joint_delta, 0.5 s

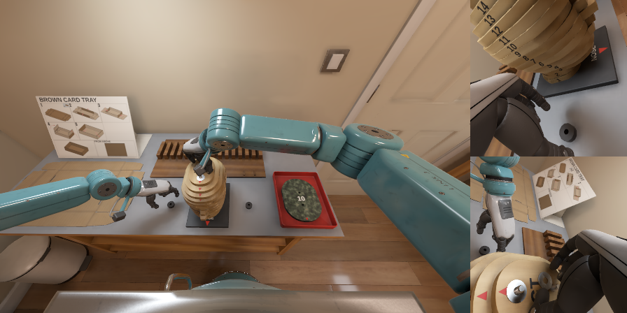R joints 80 8 -83 97 53 -66 39, 436 114 220, 1 0 -100, 62 79 1, 20, tips 17 22 106, 17 71 107, 6 43 74. L joints 55 69 -84 107 79 -29 -21, 399 264 57, 0 0 -100, -58 82 0, 43, tips 15 -7 125, 15 -86 126, 6 -43 75. Torso joints 368. Base. Head 0 49. Camera 126 0 622, 66 0 -75, 0 -100 0

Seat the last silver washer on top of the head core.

R498500499499498502500501t500500500i500500500m500501499 L500500500500500500500499t500500500i500500500m500500500 B500500500
